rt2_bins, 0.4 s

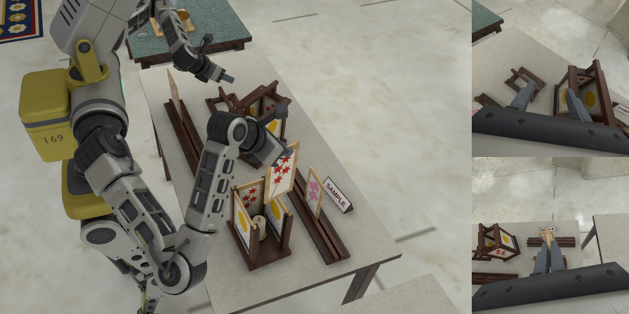R 446 -291 1184, 70 20 -68, 28 -96 1, 5. L 431 227 1028, 65 35 -68, 48 -88 1, 60. Base. Camera 162 -877 1860, 18 65 -74, 96 -27 0

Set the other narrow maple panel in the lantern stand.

0 117 111 100 129 127 104 255 128 128 128 128 128 128 115 128 128 128
